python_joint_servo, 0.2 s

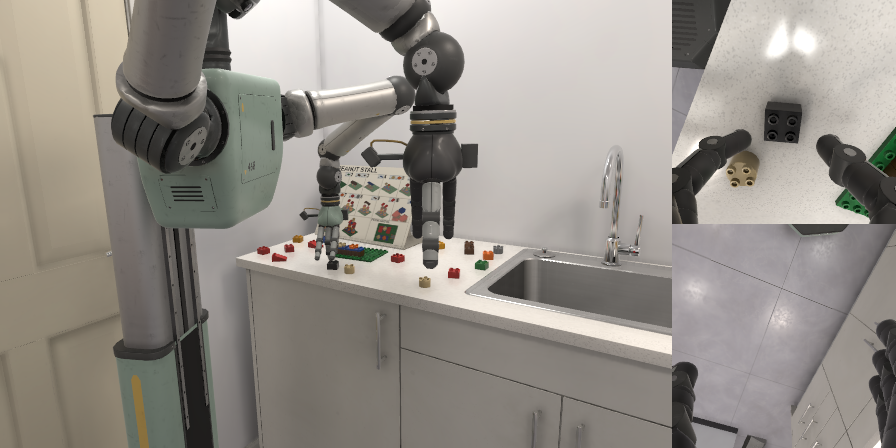R joints -32 145 40 120 -59 33 73, 462 -231 293, 0 0 -100, 0 100 0, 126, tips 0 -75 145, 23 74 147, 0 74 147, -23 74 147. L joints 103 30 113 127 61 -7 26, 145 536 52, 1 -4 -100, 1 100 -4, 48, tips 0 34 145, 23 -98 133, 0 -32 147, -23 -102 130. Torso joints 853. Base. Camera 476 -904 468, -21 95 -22, 98 21 -3
right.servo_j([-0.565, 2.523, 0.700, 2.093, -1.037, 0.581, 1.279])
right.gripper.move(0.126)
right.move_thumb(0.000, -0.075, 0.145)
right.move_index(0.023, 0.074, 0.147)
right.move_middle(0.000, 0.074, 0.147)
right.move_ring(-0.023, 0.074, 0.147)
left.servo_j([1.799, 0.528, 1.981, 2.222, 1.060, -0.120, 0.462])
left.gripper.move(0.048)
left.move_thumb(0.000, 0.034, 0.145)
left.move_index(0.023, -0.098, 0.133)
left.move_middle(0.000, -0.032, 0.147)
left.move_ring(-0.023, -0.102, 0.130)
torso.move(0.853)
base.move(0.000, 0.000, 0.000)

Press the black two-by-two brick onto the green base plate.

left.servo_j([1.794, 0.528, 1.989, 2.220, 1.054, -0.125, 0.470])
left.move_thumb(0.000, 0.033, 0.145)
left.move_index(0.023, -0.102, 0.131)
left.move_ring(-0.023, -0.103, 0.129)
